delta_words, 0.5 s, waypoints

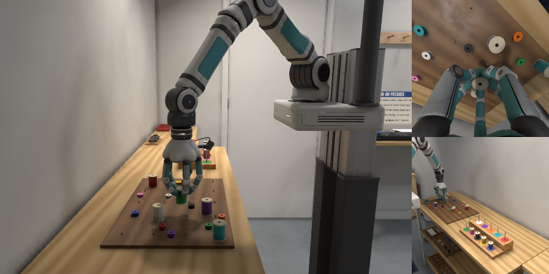R -66 307 857, 0 100 0, -32 0 -95, 26, tips 0 -20 146, 18 -6 147, 13 17 146, -13 18 146, -20 -7 147. Base. Camera 396, 0 18 98, 100 -1 0

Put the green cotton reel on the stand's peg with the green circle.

R right 17 up 13 away 119 close 15t500509496i486504492m491488493r508489493l515506492 B500500500
